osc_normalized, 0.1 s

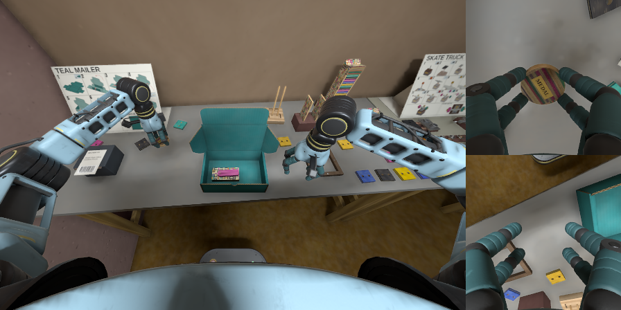R 381 -215 967, 0 1 -100, 33 94 1, 50, tips 19 -33 131, 19 33 131, -19 33 131, -19 -33 131. L 557 297 916, 0 0 -100, 94 34 0, 36, tips 19 25 130, 19 -27 131, -19 -27 131, -19 26 131. Base. Head 0 54. Camera 126 0 1406, 58 0 -81, 0 -100 0

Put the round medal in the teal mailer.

[0.001, -0.016, 0.003, 0.001, -0.001, 0.011, 0.10, 0.000, 0.000, 0.000, 0.000, 0.000, 0.000, 0.000, 0.000, 0.000, 0.000, 0.000, 0.000, 0.000, -0.003, 0.001, 0.000, 0.000, 0.000, 0.61, 0.000, 0.000, 0.000, 0.000, 0.000, 0.000, 0.000, 0.000, 0.000, 0.000, 0.000, 0.000, 0.000, 0.000, 0.000, 0.000, 0.000]
